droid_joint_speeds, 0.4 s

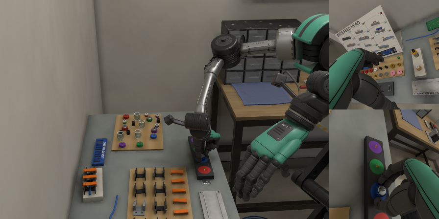R joints 81 48 -101 93 -96 107 7, 401 -297 34, -1 -1 -100, -76 -65 1, 29, tips 15 24 124, 24 69 126, 6 69 125, -10 40 66, -22 39 60. L joints 67 34 -32 101 42 -103 34, 565 192 322, 0 0 -100, -100 0 0, 96, tips 15 12 123, 21 -106 124, 4 -106 125, -13 -107 122, -28 -104 102. Torso joints 283. Base. Camera 1029 693 827, -39 -79 -47, -90 44 0

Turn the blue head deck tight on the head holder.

[0.20, 0.25, -0.41, 0.81, -1.08, -0.27, -1.25, 0.70, 0.000, 0.000, 0.000, 0.000, 0.000, 0.000, 0.000, 0.000, 0.000, 0.000, 0.000, 0.000, 0.000, 0.000, 0.000, 0.00, 0.00, 0.00, 0.00, 0.00, 0.00, 0.00, 0.00, 0.000, 0.000, 0.000, 0.000, 0.000, 0.000, 0.000, 0.000, 0.000, 0.000, 0.000, 0.000, 0.000, 0.000, 0.000, 0.000, 0.000, 0.000, 0.000]
